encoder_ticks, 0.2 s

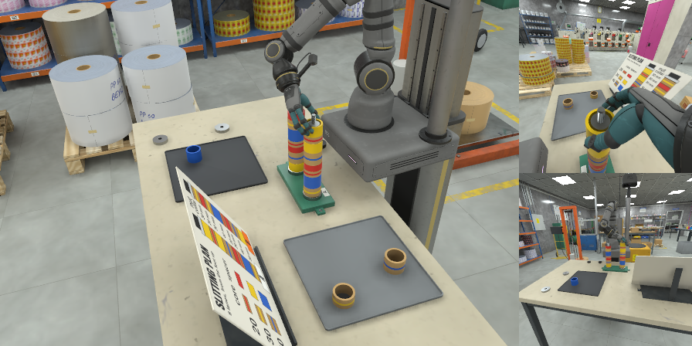R joints 24 -4 11 136 55 73 -76, 301 105 1037, -47 44 -77, 68 73 0, 56, tips 13 5 105, 18 73 105, 3 73 105. Torso joints 571. Base. Camera 763 1042 1646, -25 -77 -59, -94 35 -5
2321,2005,2169,3592,2675,2878,1182,56,13,5,105,18,73,105,3,73,105,571,0,0,2048

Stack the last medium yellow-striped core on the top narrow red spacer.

2321,2005,2169,3592,2675,2878,1182,65,13,0,105,18,78,105,3,78,105,571,0,0,2048
